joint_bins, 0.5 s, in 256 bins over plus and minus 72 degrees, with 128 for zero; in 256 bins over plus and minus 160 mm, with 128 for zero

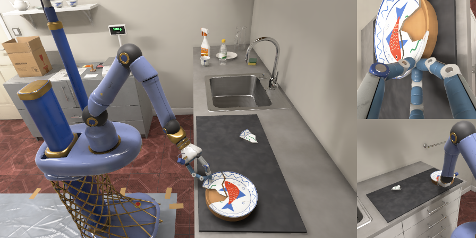R joints -5 34 -21 126 -144 27 -2, 560 -214 55, 58 -53 -62, -43 44 -79, 2, tips 0 -11 147, 6 5 145, -6 5 145. Torso joints 579. Base. Camera 523 -814 767, -8 82 -57, 100 5 -7

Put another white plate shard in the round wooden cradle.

128 129 128 127 128 128 128 0 128 128 128 128 128 128 128 128 128 128 128 128 128
